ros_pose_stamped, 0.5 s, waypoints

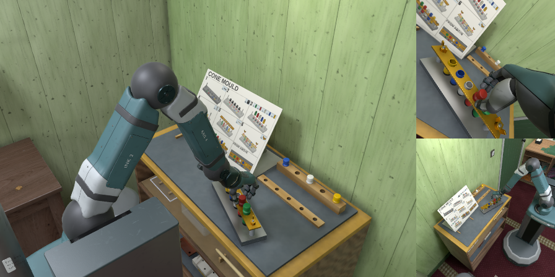R 80 -485 976, 2 -2 -100, -2 -100 2, 30, tips 15 25 124, 25 70 125, 7 70 125. Base. Camera -603 150 1918, 64 -47 -60, -60 -80 -1
pose: {position: {x: 0.0804, y: -0.4854, z: 0.9759}, orientation: {x: 1.000, y: -0.009, z: 0.010, w: 0.010}}
gripper: {position: 0.0302}
thumb: {thumb_x: 0.0150, thumb_y: 0.0252, thumb_z: 0.1245}
index: {index_x: 0.0247, index_y: 0.0702, index_z: 0.1253}
middle: {middle_x: 0.0066, middle_y: 0.0705, middle_z: 0.1248}
base: {forward: 0.0000, left: 0.0000, turn_left: 0.000}

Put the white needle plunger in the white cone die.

pose: {position: {x: 0.0747, y: -0.5292, z: 1.0009}, orientation: {x: 1.000, y: -0.013, z: 0.010, w: 0.010}}
gripper: {position: 0.0347}
thumb: {thumb_x: 0.0150, thumb_y: 0.0218, thumb_z: 0.1245}
index: {index_x: 0.0237, index_y: 0.0714, index_z: 0.1255}
middle: {middle_x: 0.0068, middle_y: 0.0715, middle_z: 0.1248}
base: {forward: -0.0001, left: 0.0000, turn_left: 0.000}
